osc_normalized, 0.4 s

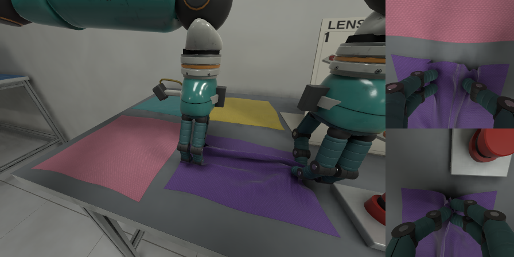R 397 -94 36, -1 0 -100, -99 -15 1, 0, tips 0 -7 143, 12 9 146, -12 7 144. L 394 93 23, -2 0 -100, 100 4 -2, 35, tips 0 27 145, 12 -25 147, -12 -25 147. Base. Head 20 32. Camera 189 31 208, 80 29 -53, 34 -94 0

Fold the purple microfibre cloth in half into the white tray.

[0.000, 0.000, 0.000, 0.000, 0.000, 0.000, 1.00, 0.000, 0.000, 0.000, 0.000, 0.000, 0.000, 0.000, 0.000, 0.000, -0.001, 0.000, -0.037, 0.000, 0.000, 0.000, 0.44, 0.000, 0.000, 0.000, 0.000, 0.000, 0.000, 0.000, 0.000, 0.000, 0.000, 0.000, 0.000, 0.000, 0.000]
